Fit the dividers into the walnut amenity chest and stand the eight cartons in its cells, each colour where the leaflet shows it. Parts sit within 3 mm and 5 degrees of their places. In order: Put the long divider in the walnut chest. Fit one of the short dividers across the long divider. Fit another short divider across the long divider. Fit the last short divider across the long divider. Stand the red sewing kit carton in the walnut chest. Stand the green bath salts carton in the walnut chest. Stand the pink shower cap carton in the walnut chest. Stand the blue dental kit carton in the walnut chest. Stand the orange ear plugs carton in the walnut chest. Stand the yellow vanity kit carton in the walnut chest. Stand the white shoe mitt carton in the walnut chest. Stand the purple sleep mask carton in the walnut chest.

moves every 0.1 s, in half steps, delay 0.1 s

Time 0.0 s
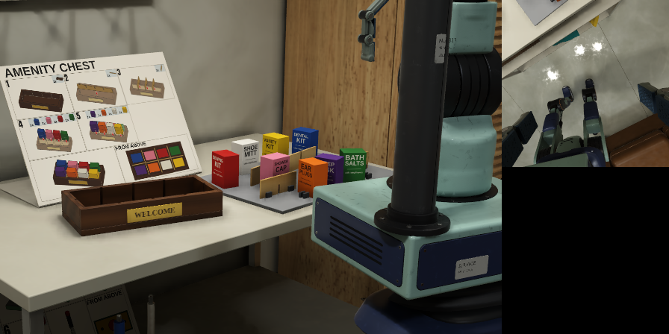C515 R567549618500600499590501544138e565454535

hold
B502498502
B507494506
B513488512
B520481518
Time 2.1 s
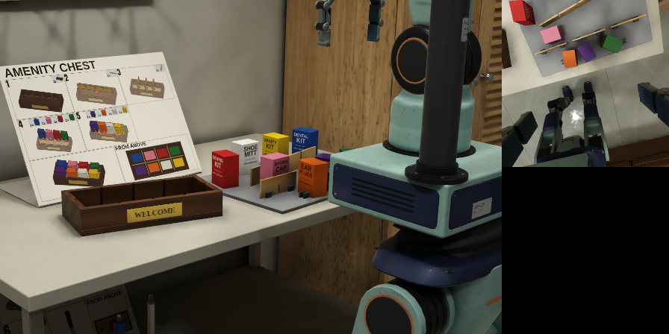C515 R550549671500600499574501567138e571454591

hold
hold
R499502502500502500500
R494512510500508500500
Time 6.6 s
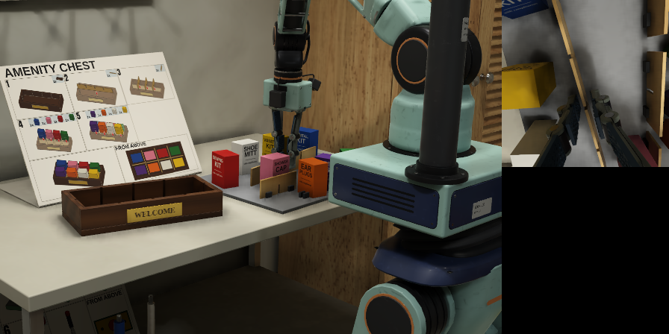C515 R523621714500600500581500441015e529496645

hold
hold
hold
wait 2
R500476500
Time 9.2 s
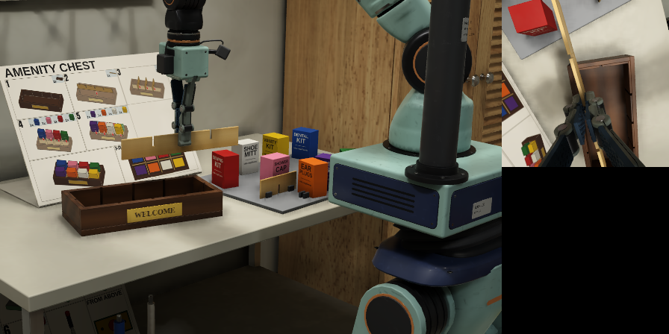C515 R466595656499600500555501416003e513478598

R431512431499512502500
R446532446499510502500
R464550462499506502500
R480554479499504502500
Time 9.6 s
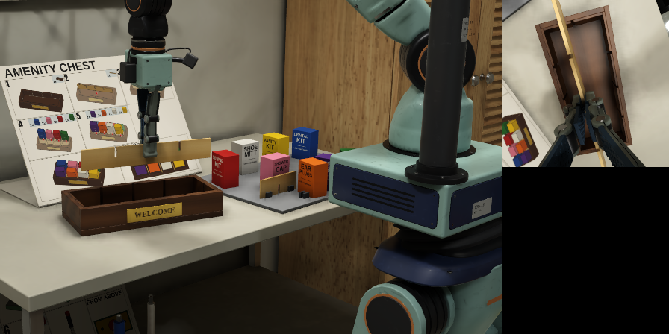C515 R452598641500600500547500412003e507482591

R492542493
R500522500
R502508501
hold
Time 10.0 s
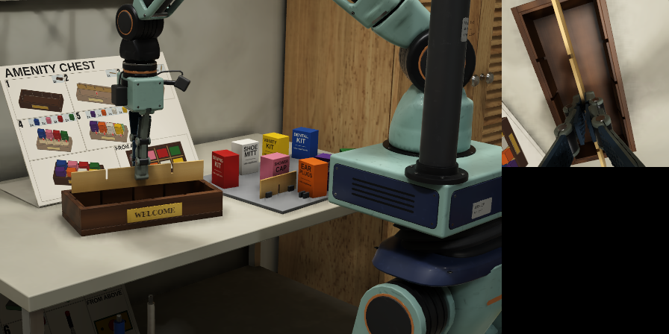C515 R449608639500600500545500411003e503487591

hold
R499500502501500498500
R502500505502500494500
R505500509504498491500
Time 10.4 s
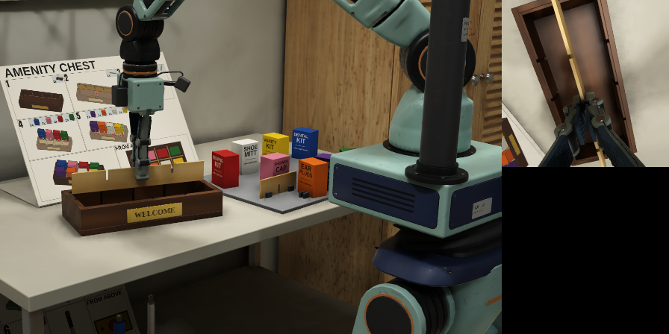C515 R449608639500600500545500411003e503487591

R504502506
R501508503
R503508499
R501506496
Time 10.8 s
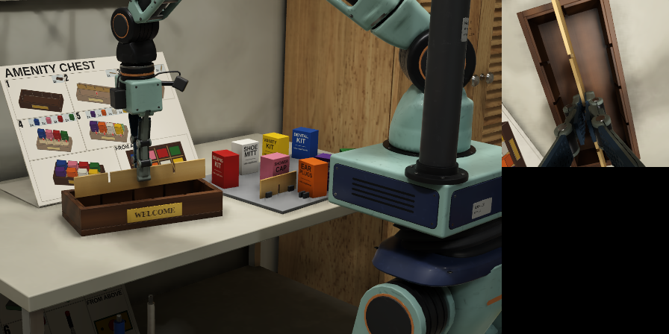C515 R450609640504600502546500411003e501489590

R501504496
R501504496
R501504496
R499506497
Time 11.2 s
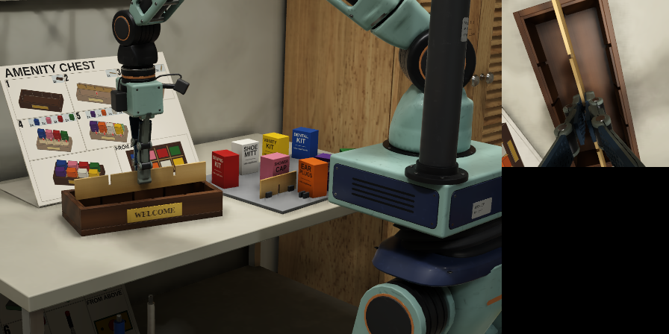C515 R450610639503600502546500411003e501489590

R498506499
R497506501499498502500
R497504503
R497502503499500502500
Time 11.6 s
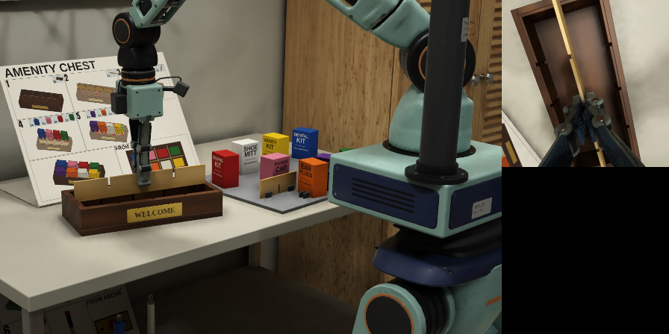C515 R450611639503600501546500411003e501490590

R497504503499500502500
R496506505499500504500
R497506503
hold
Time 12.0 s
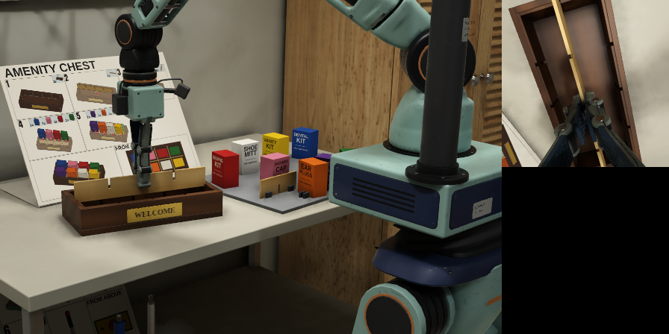C515 R450612640502600500546499411003e501490592

R496506499501500503500
R499508497e499502493
R500508496
R500506494
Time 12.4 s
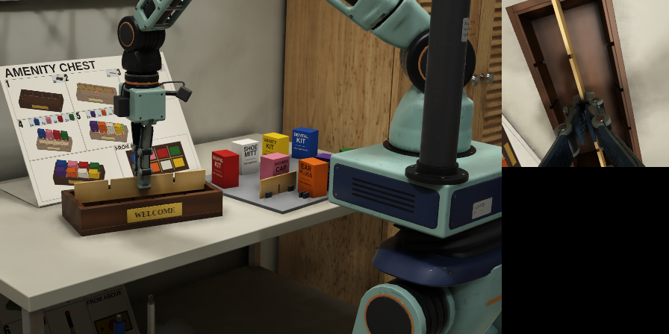C515 R450613640500600500546500411003e501490592

R501508498
R500510500
R499512502
R499510502
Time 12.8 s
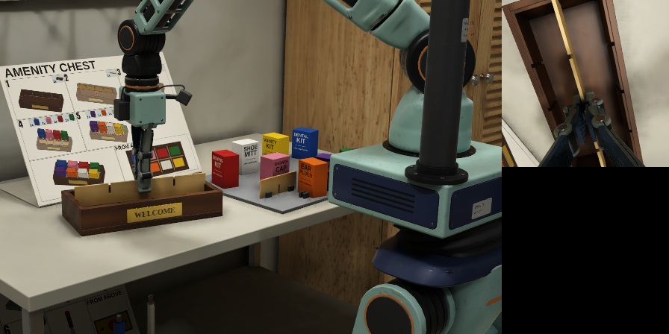C515 R450615640500600500546500411003e500490591

R500510500
R500510500
R500510500
R500510500
